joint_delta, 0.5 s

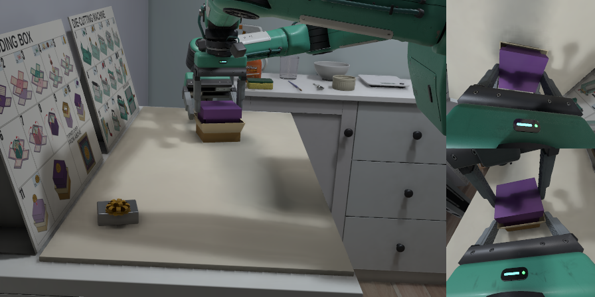R joints 67 52 -78 88 -46 74 -88, 567 -196 894, -30 79 -54, 93 35 0, 100. L joints 98 -3 -103 79 100 -77 11, 551 -153 922, 0 -2 -100, 94 35 0, 87. Torso joints 596. Camera 398 1105 1213, 10 -95 -30, -99 -12 4

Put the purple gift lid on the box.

R500500500500500500500510 L499501500500500499499515
